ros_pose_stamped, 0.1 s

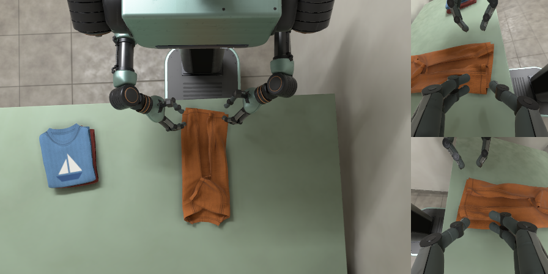R 260 -81 74, 18 66 -73, 97 0 24, 33, tips 0 -26 146, 12 25 147, -12 25 147. L 241 89 70, 23 -66 -72, -95 2 -32, 34, tips 0 26 146, 12 -25 147, -12 -25 147. Base. Camera 402 -1 1215, -6 1 -100, 2 100 1
right_pose: {position: {x: 0.2597, y: -0.0813, z: 0.0735}, orientation: {x: -0.625, y: -0.687, z: -0.330, w: 0.167}}
right_gripper: {position: 0.0332}
right_thumb: {thumb_x: 0.0000, thumb_y: -0.0255, thumb_z: 0.1457}
right_index: {index_x: 0.0115, index_y: 0.0247, index_z: 0.1468}
right_middle: {middle_x: -0.0115, middle_y: 0.0247, middle_z: 0.1470}
left_pose: {position: {x: 0.2406, y: 0.0888, z: 0.0701}, orientation: {x: 0.607, y: -0.700, z: 0.350, w: 0.138}}
left_gripper: {position: 0.0337}
left_thumb: {thumb_x: 0.0000, thumb_y: 0.0258, thumb_z: 0.1457}
left_index: {index_x: 0.0115, index_y: -0.0247, index_z: 0.1468}
left_middle: {middle_x: -0.0115, middle_y: -0.0254, middle_z: 0.1470}
base: {forward: 0.0000, left: 0.0000, turn_left: 0.000}

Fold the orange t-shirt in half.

right_pose: {position: {x: 0.2358, y: -0.0725, z: 0.0622}, orientation: {x: -0.638, y: -0.667, z: -0.342, w: 0.179}}
right_gripper: {position: 0.0342}
right_thumb: {thumb_x: 0.0000, thumb_y: -0.0265, thumb_z: 0.1457}
right_index: {index_x: 0.0115, index_y: 0.0240, index_z: 0.1467}
right_middle: {middle_x: -0.0115, middle_y: 0.0240, middle_z: 0.1469}
left_pose: {position: {x: 0.2446, y: 0.0800, z: 0.0630}, orientation: {x: 0.584, y: -0.712, z: 0.367, w: 0.128}}
left_thumb: {thumb_x: 0.0000, thumb_y: 0.0261, thumb_z: 0.1457}
left_index: {index_x: 0.0115, index_y: -0.0252, index_z: 0.1468}
left_middle: {middle_x: -0.0115, middle_y: -0.0252, middle_z: 0.1470}
base: {forward: 0.0000, left: 0.0002, turn_left: 0.000}
